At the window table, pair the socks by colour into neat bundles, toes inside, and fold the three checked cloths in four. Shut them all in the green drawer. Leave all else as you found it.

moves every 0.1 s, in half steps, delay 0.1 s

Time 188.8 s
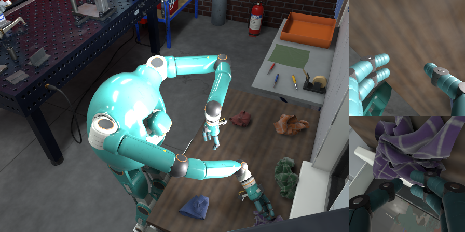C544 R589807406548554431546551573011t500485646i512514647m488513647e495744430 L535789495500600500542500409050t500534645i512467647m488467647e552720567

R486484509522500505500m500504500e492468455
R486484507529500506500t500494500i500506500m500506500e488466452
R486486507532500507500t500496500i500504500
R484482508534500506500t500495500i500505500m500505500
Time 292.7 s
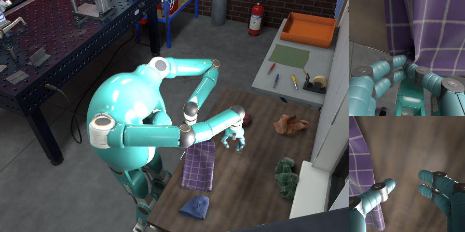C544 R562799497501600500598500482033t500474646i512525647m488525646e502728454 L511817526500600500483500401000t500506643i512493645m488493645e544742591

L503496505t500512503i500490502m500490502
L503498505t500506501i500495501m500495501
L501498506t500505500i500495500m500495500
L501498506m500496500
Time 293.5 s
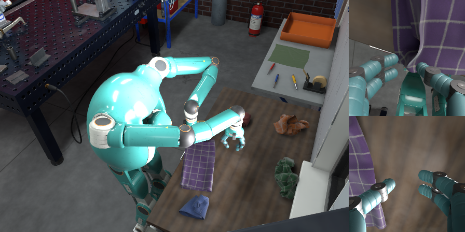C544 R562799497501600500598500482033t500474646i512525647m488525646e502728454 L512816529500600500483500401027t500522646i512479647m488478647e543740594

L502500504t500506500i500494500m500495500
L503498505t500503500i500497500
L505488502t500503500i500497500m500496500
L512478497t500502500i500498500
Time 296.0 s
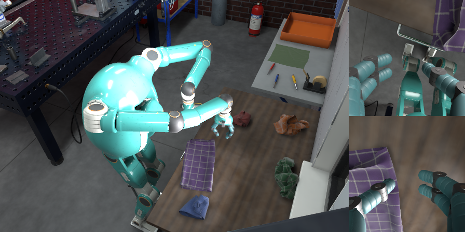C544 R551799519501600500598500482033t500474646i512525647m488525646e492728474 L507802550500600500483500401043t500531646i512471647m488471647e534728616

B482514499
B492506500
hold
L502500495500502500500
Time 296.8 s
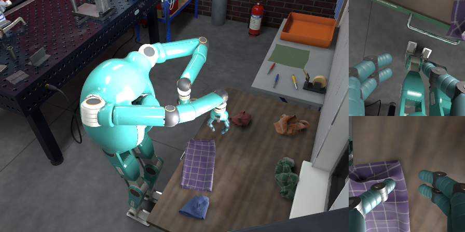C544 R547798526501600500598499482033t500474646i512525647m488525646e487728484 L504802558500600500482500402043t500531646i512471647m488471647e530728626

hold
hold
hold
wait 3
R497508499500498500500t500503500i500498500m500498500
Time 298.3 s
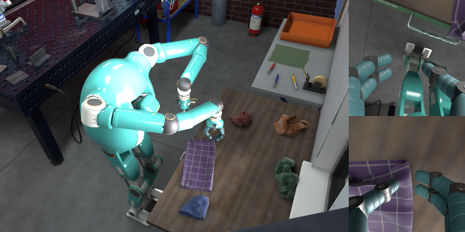C544 R542813524500600500600500490023t500480645i512520646m488520646e485735479 L504802558500600500482500402043t500531646i512471647m488471647e530728626

R497522499
R500516500m500501500
R500516500
R500518500
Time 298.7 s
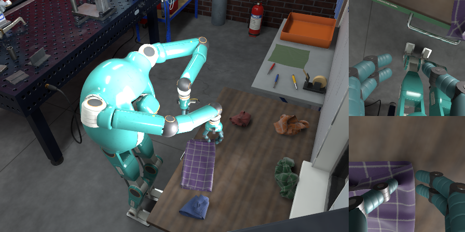C544 R541817524500600500600500491025t500478645i512520646m488521646e485738479 L504802558500600500482500402043t500531646i512471647m488471647e530728626

R500516500
R500512500
R500510500
hold
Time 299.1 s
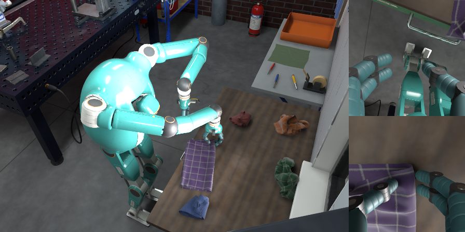C544 R541821524500600500600500491025t500478645i512520646m488521646e484740480 L504802558500600500482500402043t500531646i512471647m488471647e530728626

hold
R498504501
Rt500504499i500497499m500497499
R498504501t500502500i500497500m500497500
R498504501t500504499i500496499m500496499
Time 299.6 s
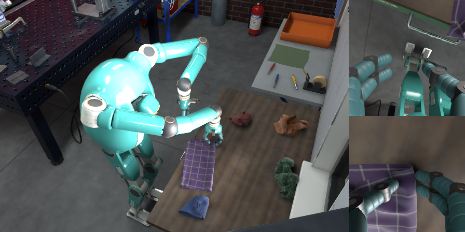C544 R540821524500600500600500491023t500480645i512519646m488520646e484741480 L504802557500600500482500402043t500531646i512471647m488471647e530728626

R497502499t500513496i500489497m500490497
Rt500521491i500483494m500483494
R497502499t500520491i500484494m500484494
Rt500514494i500488496m500487496
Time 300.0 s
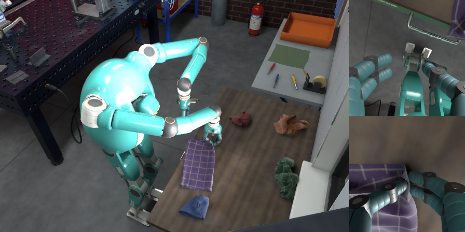C544 R540821524500600500600500491000t500494640i512508643m488509643e484741479 L504802558500600500482500402043t500531646i512471647m488471647e530728626

R498500501i500489496
R496502502m500489496
Rt500512494i500487495m500488495
R497502499t500512494
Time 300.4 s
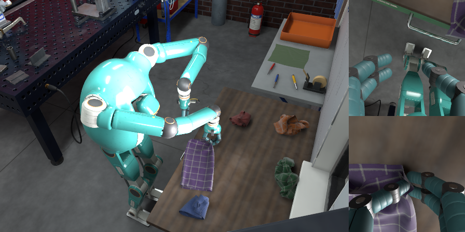C544 R539821524500600500600500491000t500495640i512508644m488508644e484741479 L504802558500600500482500402043t500531646i512471647m488471647e530728626

R497502499
Rm500488495
Rt500513494i500487494
hold
Ri500486494m500487495
Rt500513493m500486494
hold
Rt500514493i500485493
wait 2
Rm500485493
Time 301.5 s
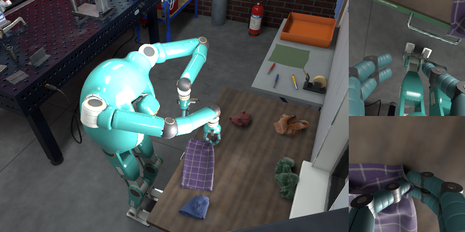C544 R539821524500600500600500491000t500496641i512508645m488508645e484741478 L504802558500600500482500402043t500531646i512471647m488471647e530728626

R500500500t500514492
R497496499e503490496
R497490499
R497484499
R496482500
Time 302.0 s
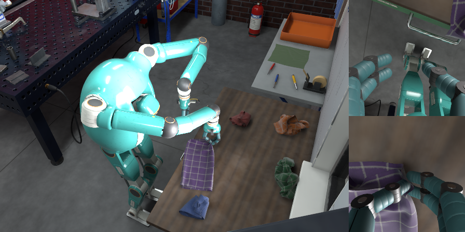C544 R539819524500600500600500491000t500496641i512508645m488507645e484739477 L504802558500600500482500402043t500531646i512471647m488471647e530728626

R496480500
R493480499
R488480497
R484480499
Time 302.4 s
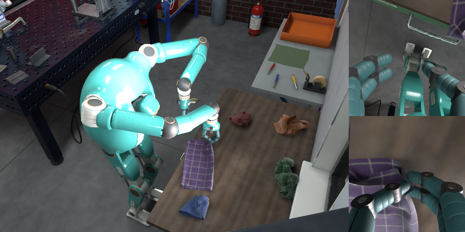C544 R537815523500600500600500491000t500496641i512508645m488507645e485737475 L504802558500600500482500402043t500531646i512471647m488471647e530728626

R484480499
R484480499
R486480498
R486480498
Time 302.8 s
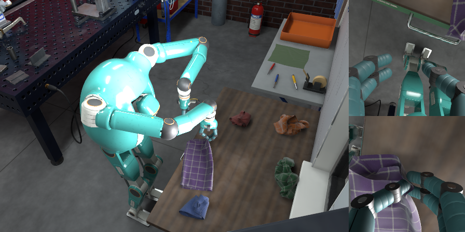C544 R534811523501600500600499491000t500496641i512508645m488507645e485734470 L504802558500600500482500402043t500531646i512471647m488471647e530728626

R483480497
R483480497
R484480499
R488484499
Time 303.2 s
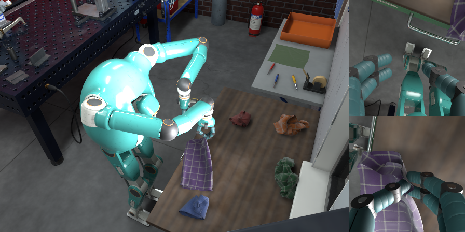C544 R530806523501600500600499491000t500496641i512508645m488507645e484731466 L504802557500600500482500402043t500531646i512471647m488471647e530728626

R491488500
hold
hold
hold
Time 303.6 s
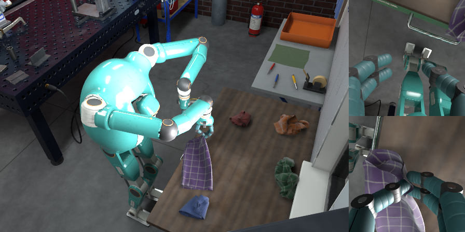C544 R529804523500600500600500491000t500496641i512508645m488507645e484730465 L504802558500600500482500402043t500531646i512471647m488471647e530728626

R500500500
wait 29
R497496499 L501500502498494501500
R495492498 L504498503495486504500
R494488496 L506498504492478506500
R492486497 L506500504490472507500
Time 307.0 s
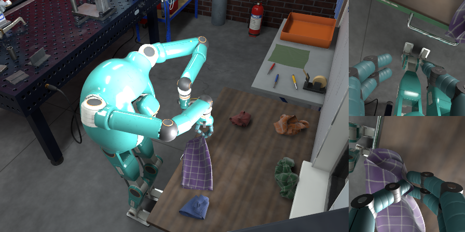C544 R528803522500600500600500491000t500496641i512508645m488507645e484729464 L504802558498600499487498401043t500531646i512471647m488471647e529727627

R490486498e500484491 L506498504488470508500
R489484496 L507498505489470510500
R489484496 L505498506489470510500
R489484496 L504498505488470508500
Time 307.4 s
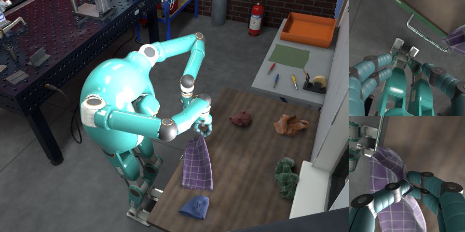C544 R526800521500600500600500491000t500496641i512508645m488507645e484726462 L506802558494599490510490401043t500531646i512471647m488471647e525725635

R489484496 L504500505488470508500
R489484496 L507500505488470508500
R490484498 L507498505488470508500
R490484498 L506498504489470510500
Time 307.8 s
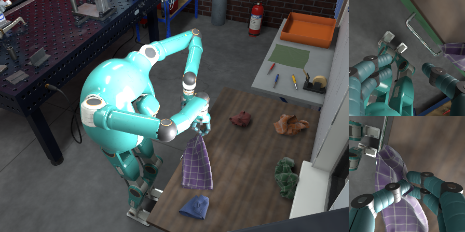C544 R524797521500600500600500491000t500496641i512508645m488507645e483725459 L507802559491597479532483407043t500531646i512471647m488471647e520723642

R489484496 L506498504489470510500
R489484496 L506500504489470510500
R489484496 L506500504488472512500
R488484495 L509502500487476515500
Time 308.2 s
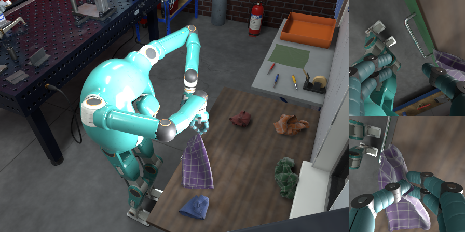C544 R522793520500600500600500491000t500496641i512508645m488507645e483722457 L508801560490595469554479418043t500531646i512471647m488471647e514720648

R490482494 L510504497487478520500
R490480494 L512504497486478522500
R488480495 L512504497486478522500
R488480495 L512504497486480522500
